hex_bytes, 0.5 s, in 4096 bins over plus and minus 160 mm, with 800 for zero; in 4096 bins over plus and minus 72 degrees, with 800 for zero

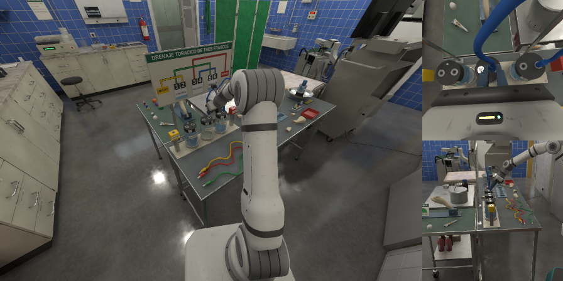R -7 478 763, -38 78 50, 81 2 59, 15. Base. Camera 700, 0 69 72, 100 0 0

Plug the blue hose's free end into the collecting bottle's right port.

84582F84E7F88097F7FF8800800800
